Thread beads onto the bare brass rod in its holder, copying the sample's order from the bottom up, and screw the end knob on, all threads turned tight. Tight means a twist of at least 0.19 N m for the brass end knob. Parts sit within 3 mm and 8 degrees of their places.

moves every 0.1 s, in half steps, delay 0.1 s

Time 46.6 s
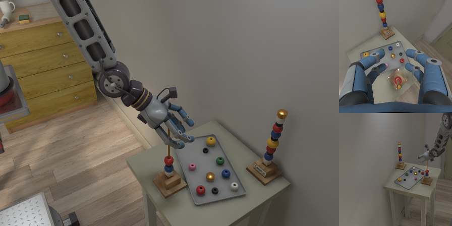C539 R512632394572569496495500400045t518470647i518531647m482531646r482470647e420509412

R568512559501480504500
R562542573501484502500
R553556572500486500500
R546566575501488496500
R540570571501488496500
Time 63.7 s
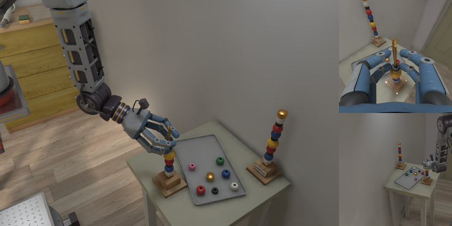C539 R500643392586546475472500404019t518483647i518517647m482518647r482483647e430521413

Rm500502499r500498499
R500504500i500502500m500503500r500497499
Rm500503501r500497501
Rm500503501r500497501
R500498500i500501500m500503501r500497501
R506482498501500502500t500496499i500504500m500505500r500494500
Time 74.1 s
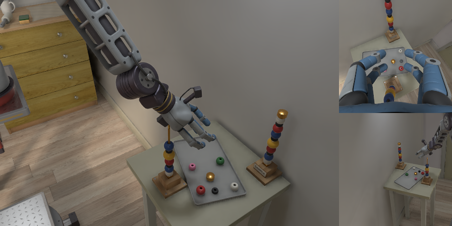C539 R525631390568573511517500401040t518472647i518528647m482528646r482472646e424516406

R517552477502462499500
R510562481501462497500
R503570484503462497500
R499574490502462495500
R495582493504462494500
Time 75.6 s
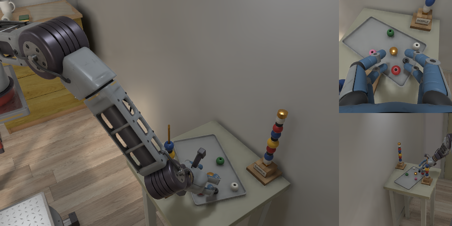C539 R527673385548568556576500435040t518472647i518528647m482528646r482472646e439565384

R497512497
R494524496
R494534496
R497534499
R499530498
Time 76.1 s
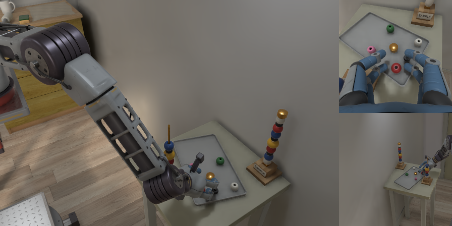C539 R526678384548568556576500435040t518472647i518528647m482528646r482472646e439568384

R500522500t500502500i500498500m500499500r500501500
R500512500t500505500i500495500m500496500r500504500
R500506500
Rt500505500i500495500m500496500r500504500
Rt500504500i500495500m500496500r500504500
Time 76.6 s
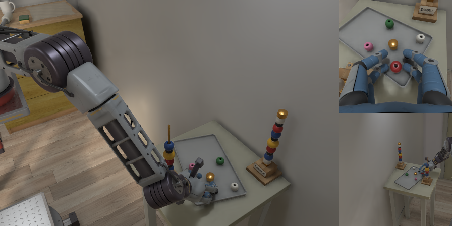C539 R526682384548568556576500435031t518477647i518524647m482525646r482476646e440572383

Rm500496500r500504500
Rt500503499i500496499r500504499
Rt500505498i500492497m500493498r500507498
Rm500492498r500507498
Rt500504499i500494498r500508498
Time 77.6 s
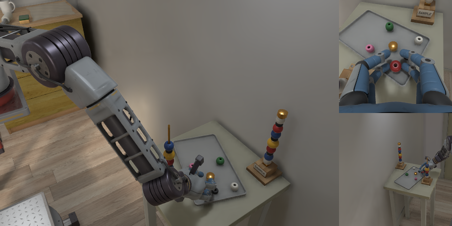C539 R526678384549568554575500433021t518481646i518518646m482522647r482478647e439569384

R502410495499534503500t500499500m500497499
R500414494499536503500m500496499
R500414494498538501500r500504499
R500416494498538501500
R499414496499538503500m500496499r500504498
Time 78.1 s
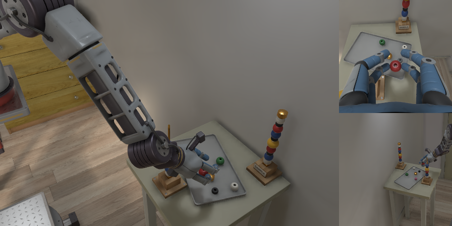C539 R526656382563569536550500414023t518480646i518520647m482521647r482479648e434544389

R497414497499538503500r500505498
R491416499501538502500
R486420503500540500500m500495498
R480424509500540500500
R474430516498538501500r500505498
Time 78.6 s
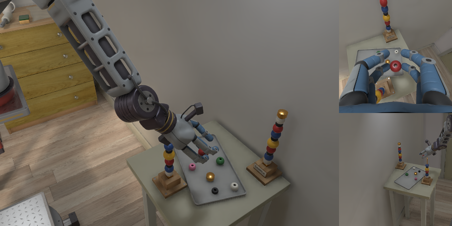C539 R524634381571570513517500402023t518480646i518520647m482521647r482479647e426521399

R469438520499536498500m500495499
R464446524499536498500m500494499r500506498
R462456524499534498500
R463464526499530498500m500494498
R461474522500524500500
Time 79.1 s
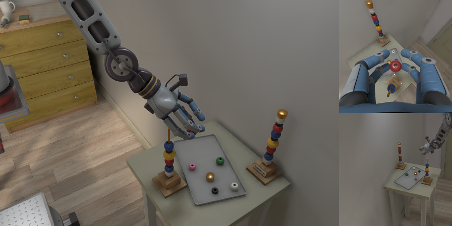C539 R515620386572569490486500401023t518480646i518520647m482521647r482479646e415505412

R461482520500520500500m500493498
R465492515500514500500r500506499
R472498512500510500500r500507499
R485500505
R494500502
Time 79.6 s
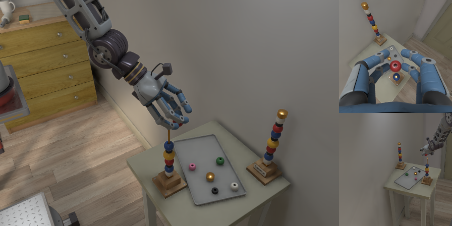C539 R507616391570568480473500404023t518480646i518520647m482520647r482479647e409498419

Rm500493498
Rr500508497
hold
hold
Rm500492498
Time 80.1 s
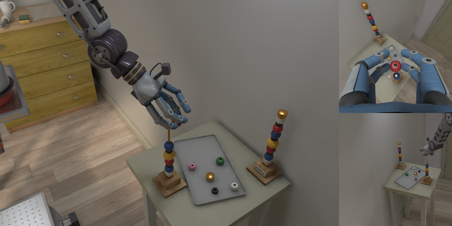C539 R506616391570568480473500404023t518480646i518520647m482521647r482479647e409498419

R494500502
R482500504
R477502506r500508498
R476504504
R482508504r500509497
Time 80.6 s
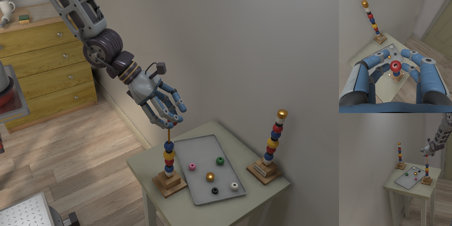C539 R503617392570568480473500404023t518480646i518520647m482521647r482480647e407497420

R490508501m500491497
R498512501
R500514500
R500518500
R500522500
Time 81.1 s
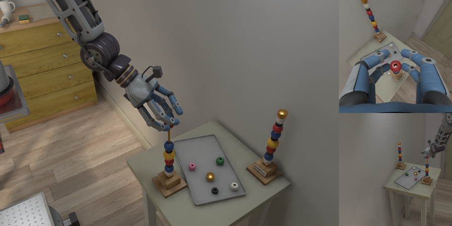C539 R501620392570568480473500404023t518480646i518520647m482520647r482480647e408498419

R500534500
R500548500m500490497
R500554500
R500552500r500510497
R500542500t500496500i500504500m500494498r500506498
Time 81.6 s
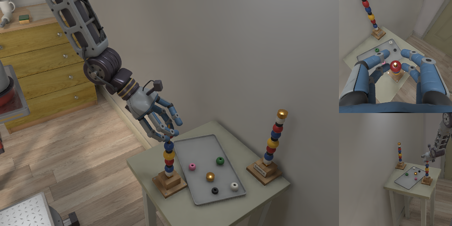C539 R501630392570568480473500404023t518480646i518520647m482520647r482480647e415503417

R500530500t500494500i500506500m500498498r500502498
R498516501i500506500m500499498r500501498
Rt500497500m500500498r500500498
Rm500500499r500500499
R500502500m500501500r500499500
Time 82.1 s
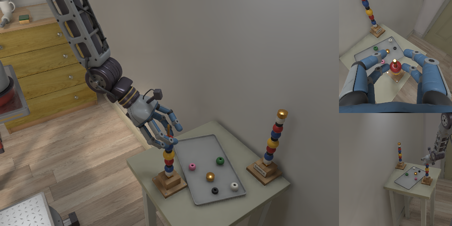C539 R501636392570568480473500404036t518474647i518526647m482522645r482478645e419508416

Rm500502500r500498500
Rr500498501
Rm500503501r500497501
R502498499t500498500i500501499m500505501r500496501
R509486497500502500500i500502500m500504501r500496501
R523472492498506501500m500503501
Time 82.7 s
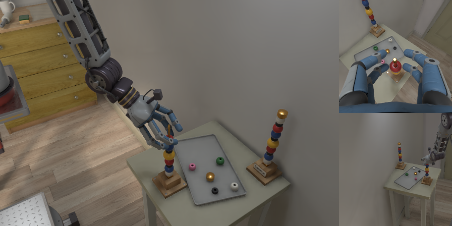C539 R501636392570568480473500404037t518473647i518526647m482525646r482475646e419508416

R548466485498516501500
R571468479500524500500
R580480480500526500500
R579492483500528500500t500502500i500498500m500498500r500502500
R576508488497530499500t500501500
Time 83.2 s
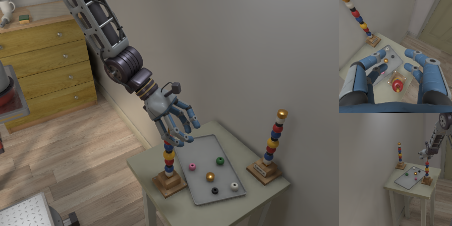C539 R514629388566568470459500409040t518472647i518528647m482528647r482472647e421508419

R574524493497532497500t500505499i500492498m500493498r500507498
R564546501495534493500t500501500i500498500m500499500r500501500
R554566504492536490500t500501500i500498500m500499500r500501500
R539584503490534489500t500504499i500495499m500494499r500506499
R530596500487532488500t500501500i500499500m500499500r500501500
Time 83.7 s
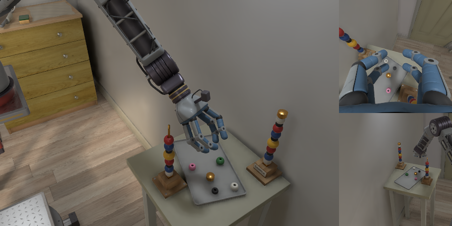C539 R532637386558565450435500424033t518475646i518524646m482525646r482476646e436524425

R520602495485532486500i500502501m500501501r500499501
R514606493483530487500i500503501m500503501
R509600490486524490500
R506588494488518491500r500499500
R502564495492510494500
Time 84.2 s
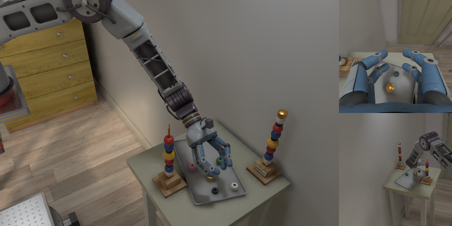C539 R537663384547552429417500444031t518476646i518524647m482524647r482477647e451555432

R501542497497504497500
R501518497499502498500
R500510500
R501504502
hold
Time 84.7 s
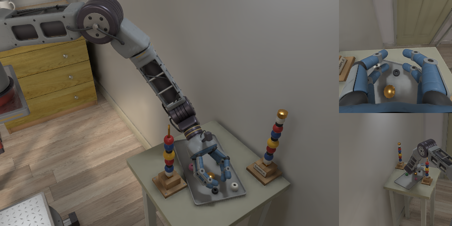C539 R538673383545548425414500449031t518476646i518524647m482524647r482476647e453567433

hold
hold
R498512501
R498526501
R498538501
R497540499
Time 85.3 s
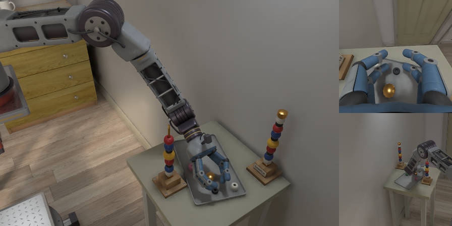C539 R537676383545548425414500449031t518476646i518524647m482524647r482476647e454569433

R498532501
R498524501t500501500i500498500m500498500r500502500
R500512500t500504500i500495500m500495500r500505500
R502508499i500495500r500505500
Rt500504500i500495500m500495500r500505500
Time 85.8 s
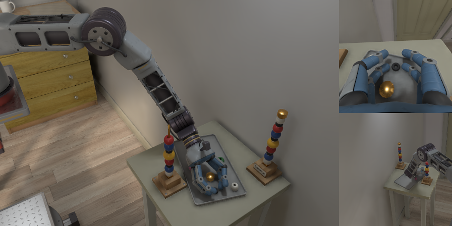C539 R537683383545548425414500449026t518479646i518521647m482521647r482479647e454576433

R500502500t500501500i500498499m500498499r500502499
Rt500503499i500494498m500495498r500506498
Rt500503499m500495498
Rm500496499
hold
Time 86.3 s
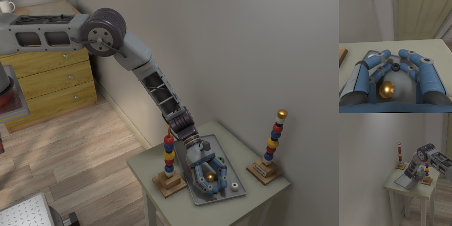C539 R537683383545548425414500449014t518483645i518514645m482518646r482483646e454576433

hold
hold
Rm500496499
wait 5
R498486501
R499466503500498500500
R496436508500492500500
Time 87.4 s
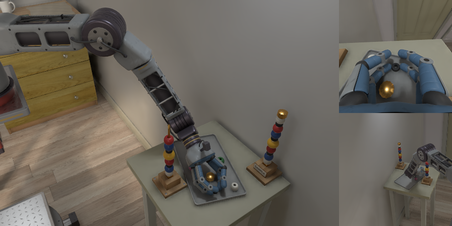C539 R537682383545548425414500449013t518484645i518513645m482517646r482483646e454575433

R492416513501486502500
R487398517503480501500
R486392520503476501500
R484390521503474503500
R484390521503472503500
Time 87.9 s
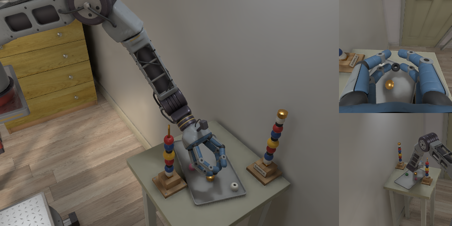C539 R535660387555549432422500437013t518484645i518513645m482517646r482483646e449551433

R481390517503472503500
R476392515501472502500
R465396510501468502500
R455402503500466500500
R437416495501464497500
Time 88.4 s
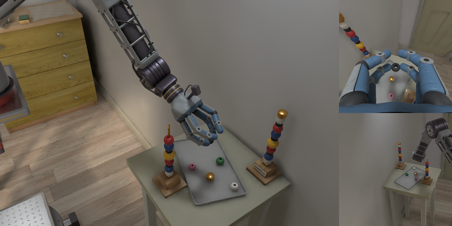C539 R529632392569551449441500419013t518484645i518513645m482517646r482483646e434522429

R423434491499462498500
R413454489499464496500
R414472492499470496500
R435490498501480497500
R458500502501490497500
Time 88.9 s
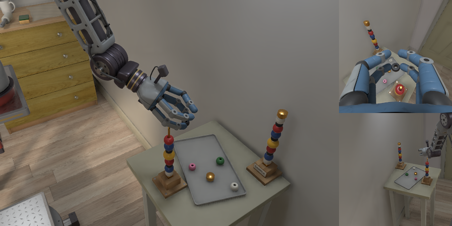C539 R510617391583549472468499405013t518484645i518513645m482517646r482483646e415503420

R482504502
hold
hold
R500502500
hold
hold
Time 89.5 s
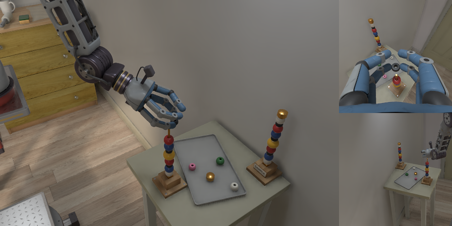C539 R504617391584548476472500404013t518484645i518513645m482517646r482483646e413501418

hold
R492500503
R484500503
R482502504
R486506503
R492508501
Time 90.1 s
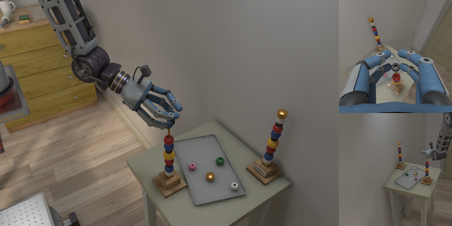C539 R501617392584548476472500404013t518484645i518513645m482517646r482483646e412501418

R496510499
R498512501
R500514500
R500520500
R500528500
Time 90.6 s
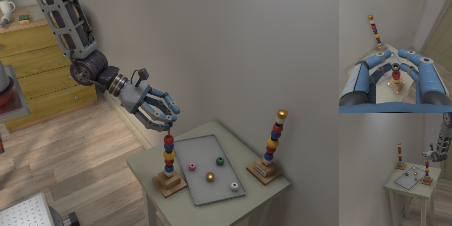C539 R500620392584548476472500404013t518484645i518513645m482517646r482483646e414502418

R500538500
R500544500r500504499
R500538500t500498501i500502501m500498500r500502500
R500524500t500496501i500506501m500502500r500498500
R500510500t500494501i500509501m500505500r500495500
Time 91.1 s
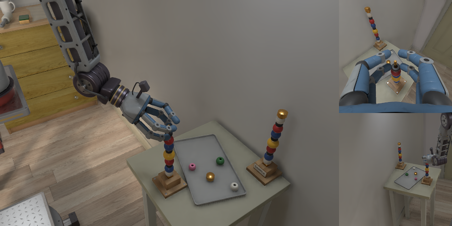C539 R500629392584548476472500404014t518483645i518513645m482518646r482483646e421509416

Ri500508501m500505500r500495500
hold
hold
R510486499501500502500t500498500i500503500m500502500r500498500
R524474496502502506500
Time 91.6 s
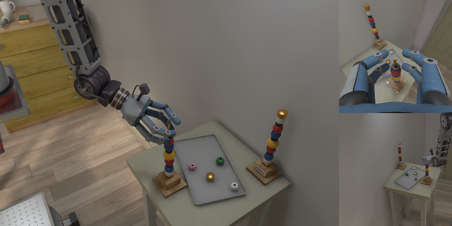C539 R500630392584548476472500404029t518478646i518522646m482523646r482477646e422510415

R554470491501508510500
R580478486503514514500
R598494488506516517500
R603512491506518517500i500499500
R599534499505516515500
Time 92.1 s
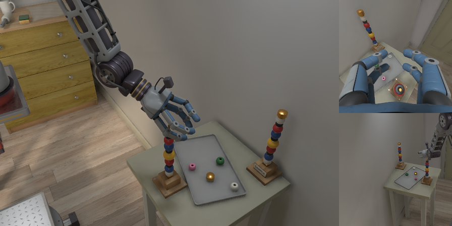C539 R515625389577557471465500406033t518476646i518525646m482524646r482476646e421509419

R591554506504516511500
R579570506503516508500
R570582505504514505500
R561588497503512503500
R557592493501508504500
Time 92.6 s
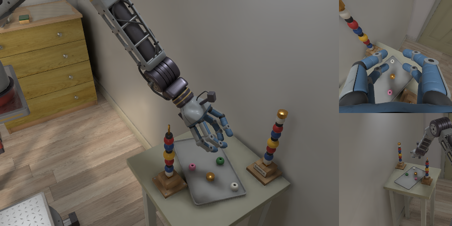C539 R538640390567565464452500412032t518476646i518524646m482524646r482476646e437527423

R555592489501508504500
R552592486501508502500
R545588488501506502500
R535578490501504502500
R521558493
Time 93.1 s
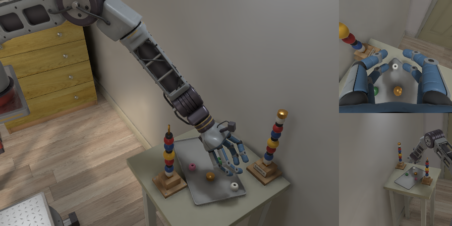C539 R552664387562568460446500416032t518476646i518524646m482524646r482476646e449553422

R511540496
R503520497
R501510497
hold
hold
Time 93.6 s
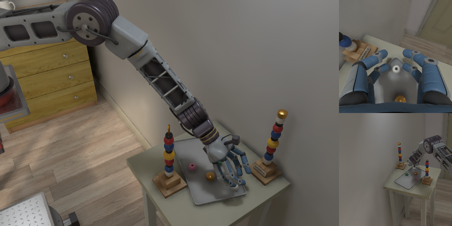C539 R555673386561568460445500416032t518476646i518524646m482524646r482476646e452563422

hold
R498510501
R498524501
R498534501
R498534501
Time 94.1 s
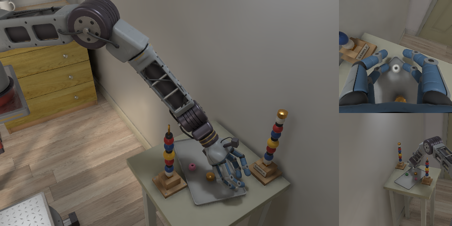C539 R555676386561568460445500416032t518476646i518524646m482524646r482476646e452565422

R498528501
R500520500t500501500i500499500m500499500r500501500
R500514500t500505500i500496500m500496500r500504500
R500508500
Rt500505500i500496500m500496500r500504500
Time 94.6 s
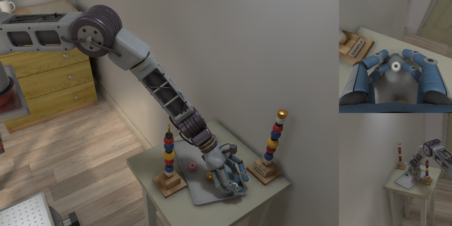C539 R554682386561568460445500416027t518479646i518522646m482522646r482478646e453571422

Rt500501500i500499500m500499500r500501500
R500500500t500504499i500494499m500494499r500506499
Rt500505499i500492498m500492498r500508498
Rt500505499i500492498m500492498r500508498
Rt500503499m500492498r500508498
R500498500t500497501i500505502m500498501r500501501
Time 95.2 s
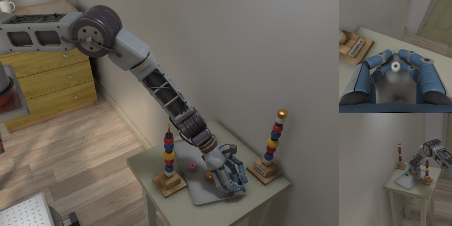C539 R554682386561568460445500416011t518486645i518513645m482519646r482481646e453571422

R498486501i500506502
R497468503r500502500
R488438508501500502500m500497499r500503499
R479418514t500499500r500504499
R466402517503498501500
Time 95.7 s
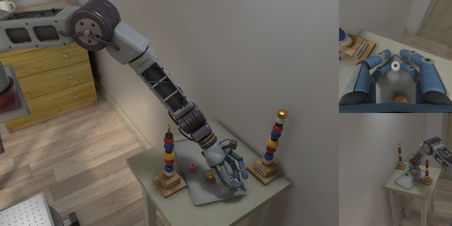C539 R553676387561568460445500416018t518483646i518517646m482519648r482480647e452564422

R456402520503496501500m500497499r500504499
R448400516501494502500
R443404514501492502500m500496498r500505498
R439404509501490502500
R436406506500486500500m500495498
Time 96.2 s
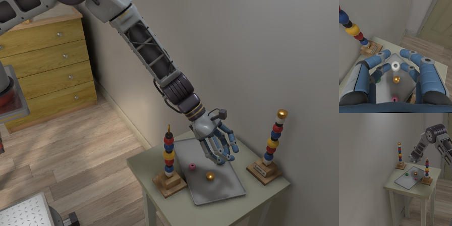C539 R542651391562569463449500414019t518482646i518517646m482519647r482481647e442536424

R432410501500484500500r500505498
R427414496500484500500
R423418491500482500500
R419422488500482500500m500494498
R420434490500482500500r500506498
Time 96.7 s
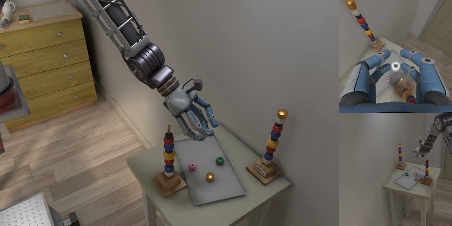C539 R524627392567569472462500408019t518482646i518517646m482519647r482481647e424511422

R423450493500484500500
R440474498500490500500m500493498
R461490503500494500500m500493499r500506499
R482500502
Rr500507498
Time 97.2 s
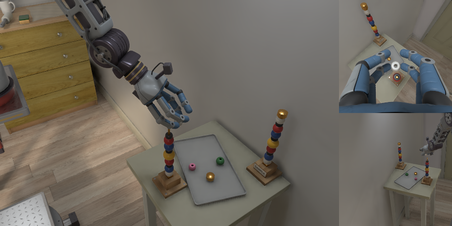C539 R507617391570568480472500404019t518482646i518517646m482519647r482481647e409498420

R500500500m500493498
hold
Rm500492497r500508498
hold
hold
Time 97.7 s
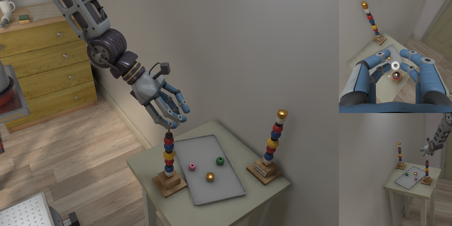C539 R506617391570568480473500404019t518482646i518517646m482518647r482481647e408498420

hold
Rr500509497
R494500502
R484500503
R478502504m500492497r500510497
R480504503
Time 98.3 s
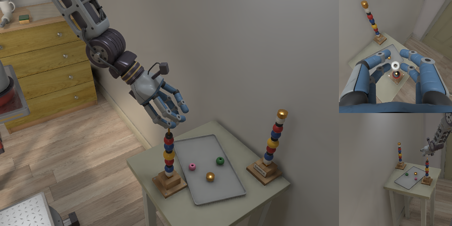C539 R504617391570568480473500404019t518482646i518517646m482518647r482481647e408497420

R486508503
R492508503m500491497
R496512501
R498512501
R500516500
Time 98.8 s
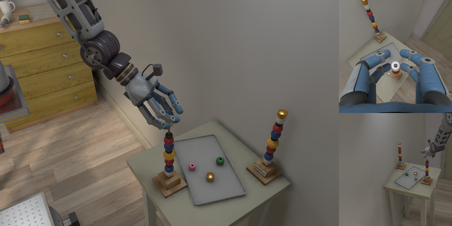C539 R501618392570568480473500404019t518482646i518517646m482519647r482482647e407497420

R500520500m500490497r500510496
R500526500
R500530500
R500528500t500496500i500504500m500494497r500506497
R500520500t500494500i500507500m500497497r500502497
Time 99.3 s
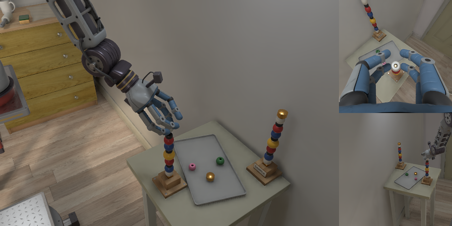C539 R501624392570568480473500404019t518482646i518517646m482519647r482482646e411500418

R500512500i500506500m500498497
Rt500497500m500499498r500501498
Rm500500499r500500499
Rm500501500r500499500
Rr500499501
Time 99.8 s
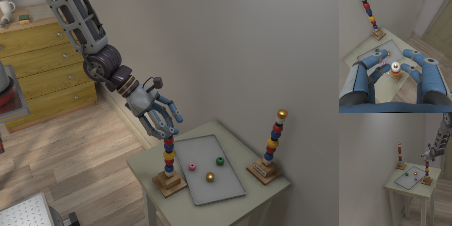C539 R501627392570568480473500404032t518476646i518524646m482520645r482480644e414502418

R504496501499498503500t500497500i500503500m500505501r500495501
R509488501496494508500m500506501r500494501
R524492502492486520500m500505501r500495501
R541508502487472534500m500503501r500497501
R547522500486470539500
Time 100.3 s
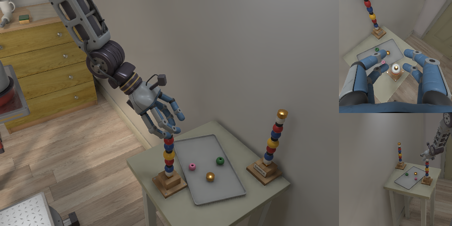C539 R503626392567572481477495403037t518473646i518527646m482525646r482475646e413501418

R536520500489476529500
R524518502495480521500
R522518501495482517500
R522518501497484516500
R522516501495484517500
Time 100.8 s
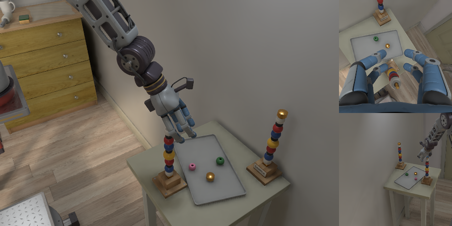C539 R512631393550586487502484401038t518473646i518527646m482527646r482474646e420508418

R522518501493482517500
R533536499493468528500
R548558498493450541500
R557580499493438545500
R553590500493434541500
